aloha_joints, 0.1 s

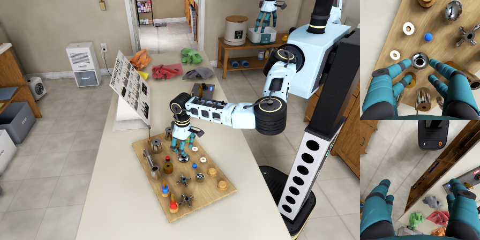R joints -21 133 52 114 -45 91 142, 363 -192 368, 0 0 -100, 0 100 0, 112, tips 19 -66 131, 19 66 131, -19 66 131, -19 -66 131. L joints 106 120 -114 107 80 -83 -88, 255 572 72, 0 0 -100, -23 97 0, 33, tips 19 25 131, 19 -25 131, -19 -24 131, -19 25 131. Torso joints 730. Base. Camera -259 1073 767, 58 -55 -61, -71 -70 -4
[1.845, 2.090, -1.984, 1.861, 1.390, -1.445, -1.528, 0.30, 0.019, 0.025, 0.131, 0.019, -0.025, 0.131, -0.019, -0.024, 0.131, -0.019, 0.025, 0.131, -0.371, 2.322, 0.908, 1.992, -0.781, 1.596, 2.482, 1.00, 0.019, -0.066, 0.131, 0.019, 0.066, 0.131, -0.019, 0.066, 0.131, -0.019, -0.066, 0.131, 0.730, 0.000, 0.000, 0.000]

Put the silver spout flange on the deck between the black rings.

[1.842, 2.082, -2.019, 1.852, 1.383, -1.408, -1.524, 0.30, 0.019, 0.025, 0.131, 0.019, -0.025, 0.131, -0.019, -0.025, 0.131, -0.019, 0.025, 0.131, -0.372, 2.323, 0.908, 1.992, -0.781, 1.596, 2.482, 1.00, 0.019, -0.066, 0.131, 0.019, 0.066, 0.131, -0.019, 0.066, 0.131, -0.019, -0.066, 0.131, 0.730, 0.000, 0.000, 0.000]
